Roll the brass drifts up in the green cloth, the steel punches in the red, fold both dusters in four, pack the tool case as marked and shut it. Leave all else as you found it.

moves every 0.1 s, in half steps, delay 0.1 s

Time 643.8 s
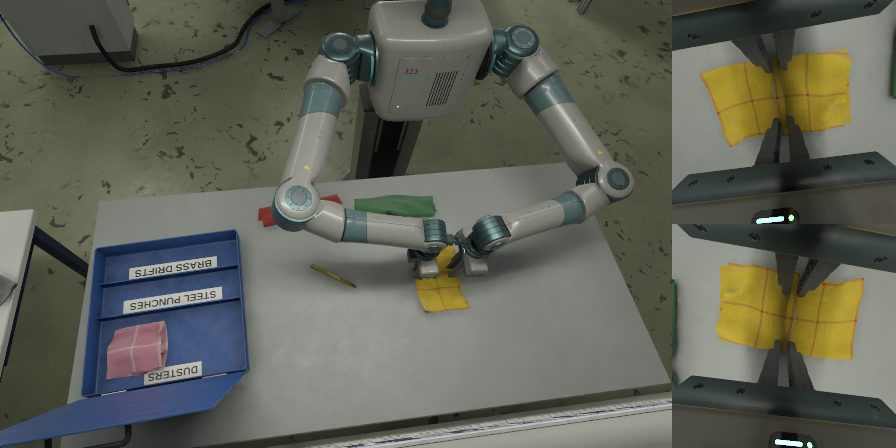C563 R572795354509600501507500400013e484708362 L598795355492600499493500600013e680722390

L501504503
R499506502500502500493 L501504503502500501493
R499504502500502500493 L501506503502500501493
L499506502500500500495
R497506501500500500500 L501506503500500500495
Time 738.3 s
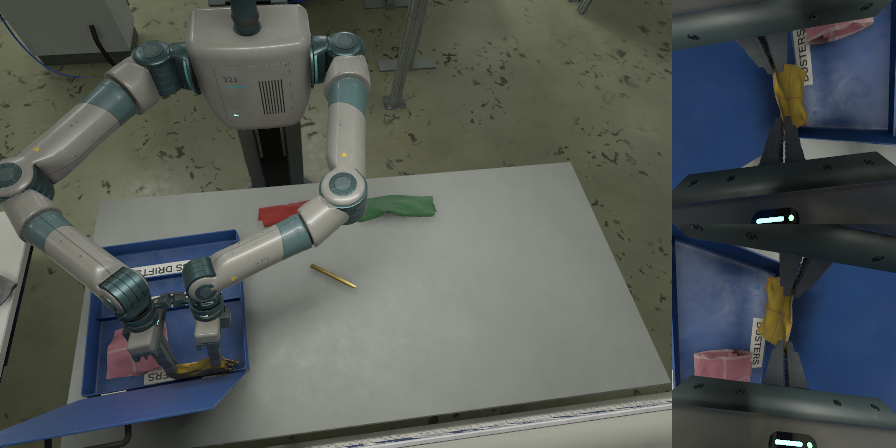C563 R414762279514589458517456412004e340695363 L439763284497589455483544588005e512696362

hold
hold
R502502505 L503502504
R501508507 L503508506497500501500
R500516509497500501500 L502516508
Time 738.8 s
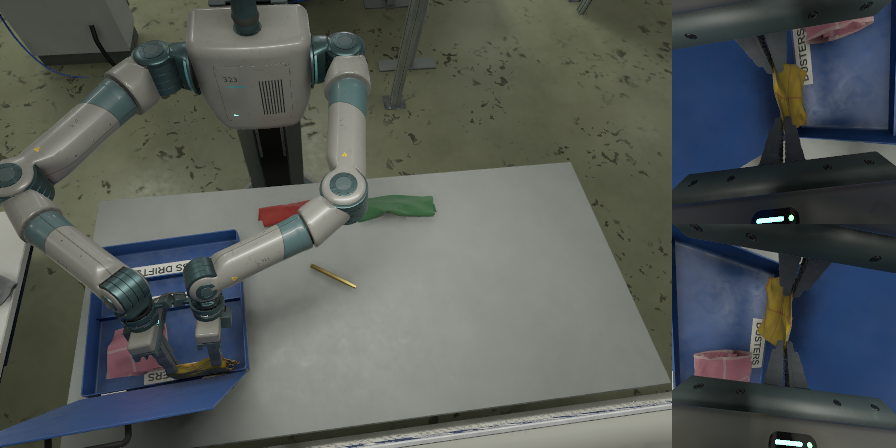C563 R414762279514589458517456412004e340695363 L439763284497589455483544588005e512696362

R500522512 L502520513496500500500e503512499
R499522518496500500500 L499522518e500510500
R497522526496500500500 L497522526496500500500e505510498
R495520534496500500500 L496520532496500500500e507510499
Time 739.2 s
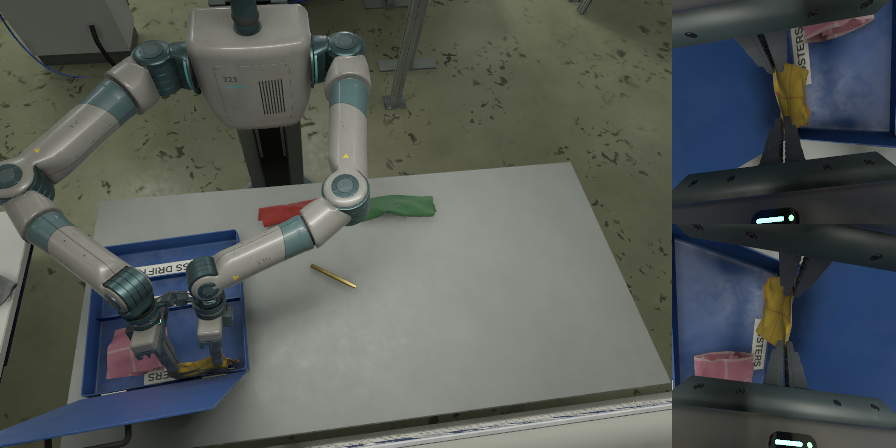C563 R414765281514589456517454413004e338697364 L439766286496588453483546587005e514698362

R494516536496500500500 L496516537496500500500
R495514538496500500500 L496516539496500500500
R495514538496500500500 L496516539
R495516538496500500500 L496518539497500498500
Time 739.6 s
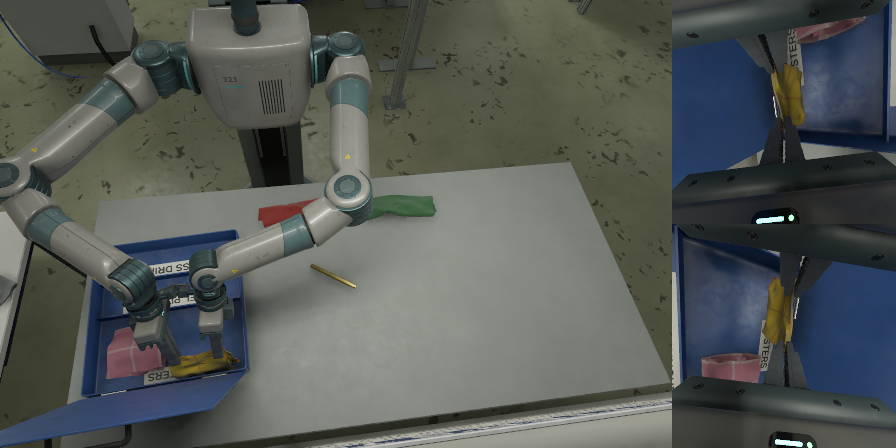C563 R413768286514588454517452414004e334699367 L438769291496587451483548586005e516698362

R495520538 L496520539
R495522538 L495522541498500499500
R494524540 L495524541
R495524538497500501500 L495524538497500501500
